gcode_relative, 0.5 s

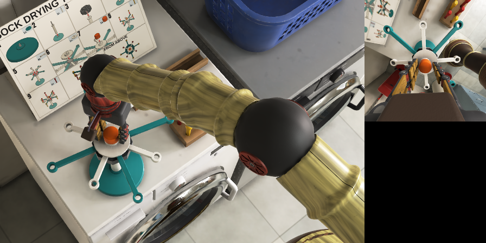R 658 0 264, 0 0 -100, -95 -32 0, 44. Base. Camera 253 343 1496, 22 -35 -91, -78 -62 5

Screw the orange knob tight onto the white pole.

G91 G1 X0.3 Y0.1 Z0.2 A0.4 B0.0 C64.3 S44.2
